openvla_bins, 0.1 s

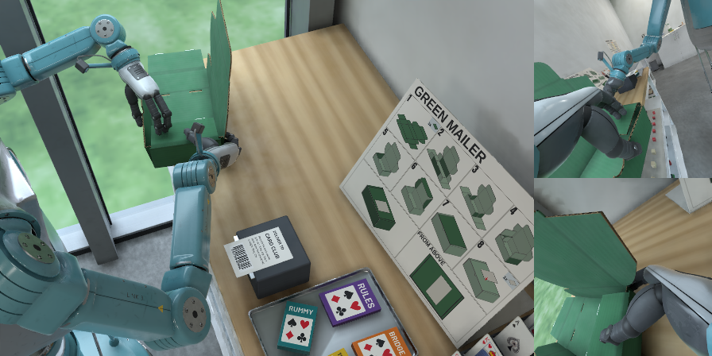R -130 -94 1365, -44 -47 76, 84 10 54, 83, tips 15 -2 124, 21 95 125, 4 96 125. L -262 -119 1377, 11 86 49, -73 -26 63, 59, tips 15 -10 124, 21 -83 125, 4 -85 126. Base. Camera 1908, -1 -62 -79

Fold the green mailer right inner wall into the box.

128 130 127 131 124 120 218 128 128 128 128 128 128 128 128 128 128 129 128 128 128 128 155 128 128 128 128 128 128 128 129 128 128 128 128
